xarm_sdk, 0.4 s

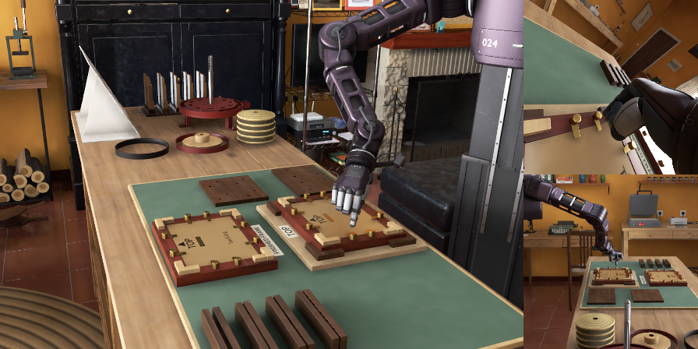R 539 -90 80, 24 9 -97, 91 33 26, 0, tips 18 37 67, 14 40 105, 5 37 63, -8 34 56, -19 32 50. Base. Camera 1423 482 568, -68 -64 -35, -69 72 2
arm.set_servo_cartesian([539.3, -90.0, 79.7, 165.2, 0.2, 110.2])
arm.set_gripper_position(0)
arm.move_thumb(18.1, 37.3, 67.3)
arm.move_index(14.4, 40.5, 104.7)
arm.move_middle(5.2, 36.6, 62.6)
arm.move_ring(-8.1, 33.9, 55.8)
arm.move_little(-18.9, 32.3, 50.1)
base.move(0.0, 0.0, 0.0)

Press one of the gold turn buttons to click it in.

arm.set_servo_cartesian([539.9, -90.2, 62.5, 165.2, 0.1, 110.1])
arm.move_thumb(18.1, 37.2, 67.2)
arm.move_index(14.2, 40.3, 105.0)
arm.move_middle(5.3, 36.4, 63.0)
arm.move_ring(-8.1, 33.9, 55.7)
arm.move_little(-18.8, 32.4, 50.6)
base.move(0.1, -0.1, 0.0)
